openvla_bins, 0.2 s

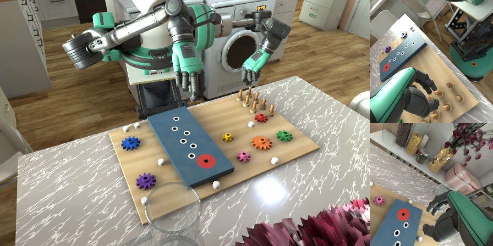R 25 -87 717, 0 76 65, 27 62 -73, 28, tips 15 26 124, 24 68 125, 6 68 125, -10 41 66, -21 39 60. L 280 -180 1056, 20 66 72, 91 -40 11, 18, tips 15 -30 124, 23 -63 126, 6 -63 125, -10 -40 67, -21 -39 60. Base. Camera 1447, 0 -76 -65

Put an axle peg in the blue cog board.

128 128 128 128 128 128 73 128 128 128 128 128 128 128 128 128 128 128 128 128 128 128 132 127 140 124 123 135 49 128 128 128 128 128 128 128 128 128 128 128 128 128 128 128 128 128 128
